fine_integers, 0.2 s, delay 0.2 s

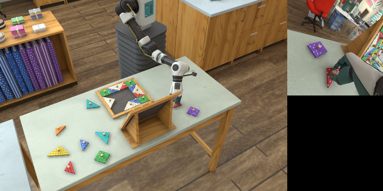R 628 -273 26, 0 -1 -100, 64 -77 1, 3, tips 15 33 125, 16 58 127, 6 44 74, -10 40 66, -22 39 59. Base. Camera 1375 -1219 1182, -55 48 -68, 67 74 -2
62796,-27278,2594,29505,10629,8,269,1527,3312,12515,1628,5804,12671,604,4359,7396,-974,4024,6582,-2170,3903,5928,0,0,0

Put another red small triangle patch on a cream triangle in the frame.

62822,-27311,3292,29498,10700,-19,0,1570,4018,12284,1622,5135,12351,604,4359,7097,-974,4024,6282,-2070,3903,5628,1,-8,0
